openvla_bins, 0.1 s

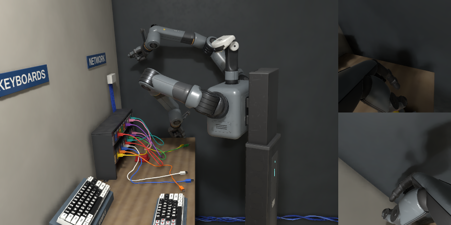R -229 -338 1836, -87 41 27, 30 1 95, 9, tips 26 28 124, 25 64 125, 6 44 75, -13 40 67. L 73 152 1883, 45 76 46, 60 12 -79, 9, tips 25 -28 124, 25 -64 125, 6 -43 75, -13 -40 67. Base. Camera 674, -5 -97 -25

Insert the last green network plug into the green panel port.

128 128 128 128 128 128 26 128 128 128 128 128 128 128 128 128 128 128 128 131 130 126 128 128 128 25 128 128 128 128 128 128 128 128 128 128 128 128 128 128 128
